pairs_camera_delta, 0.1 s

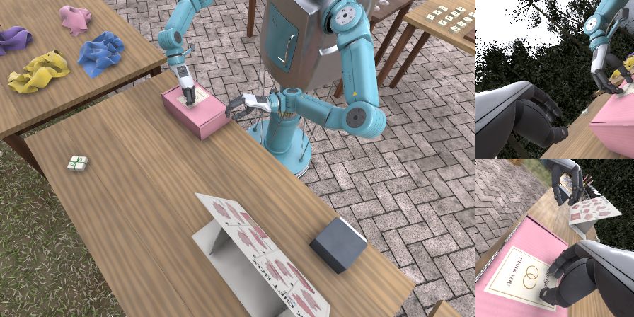R -201 -244 1105, -10 57 82, 46 76 -47, 31, tips 15 24 125, 21 70 125, 4 70 125. L -21 -158 989, -76 49 43, 60 30 74, 21, tips 15 -29 124, 21 -65 126, 4 -65 125. Base. Camera 1669, 4 -55 -83

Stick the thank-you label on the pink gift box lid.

R: position x=+0 y=+3 z=+5 rotation rx=+0.0 ry=+0.0 rz=+0.1 grip=+1 thumb thumb_x=+0 thumb_y=+0 thumb_z=+0 index index_x=+0 index_y=+0 index_z=+0 middle middle_x=+0 middle_y=+0 middle_z=+0 | L: position x=+0 y=+0 z=+0 grip=+1 thumb thumb_x=+0 thumb_y=+0 thumb_z=+0 index index_x=+0 index_y=+0 index_z=+0 middle middle_x=+0 middle_y=+0 middle_z=+0 | base forward=+0 left=+0 turn_left=+0.0
